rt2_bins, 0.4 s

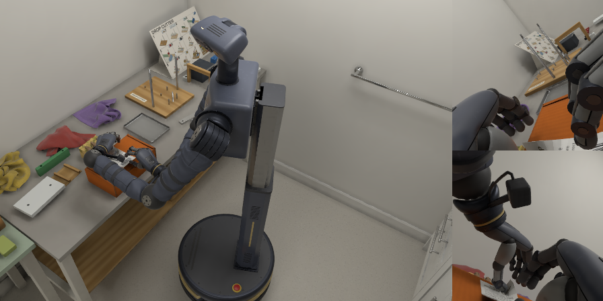R 448 18 117, 79 -36 -50, 39 -33 86, 18, tips 15 30 124, 23 64 125, 6 64 125, -10 41 66, -21 39 60. L 537 -48 106, 3 -50 -86, -4 86 -50, 38, tips 16 -23 120, 21 -76 125, 4 -76 125, -13 -77 122, -27 -79 109. Base. Camera -74 1093 1312, 7 -71 -70, -99 -14 4

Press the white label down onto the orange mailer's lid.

0 128 128 128 128 128 128 206 127 127 128 128 128 128 128 128 128 128 128 128 128 128 128 128 128 128 128 128 128 108 128 128 128 128 128 128 128 128 128 128 128 128 128 128 128 128 128 128
